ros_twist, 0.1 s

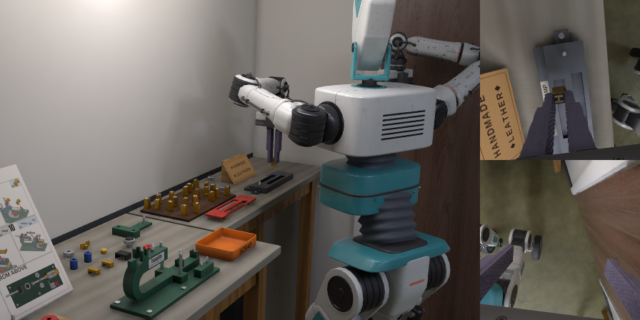R 280 -340 240, 0 0 -100, 0 -100 0, 128. L 522 -24 80, 0 0 -100, -89 -46 0, 14. Base. Camera -1237 1365 632, 79 -56 -24, -57 -82 2

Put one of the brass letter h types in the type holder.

right_twist: {linear: {x: 0.000, y: 0.000, z: 0.000}, angular: {x: 0.00, y: 0.00, z: 0.00}}
right_gripper: {position: 0.128}
left_twist: {linear: {x: 0.000, y: 0.000, z: 0.000}, angular: {x: 0.00, y: 0.00, z: 0.00}}
left_gripper: {position: 0.000}
cmd_vel: {linear: {x: 0.000, y: 0.000}, angular: {z: 0.00}}
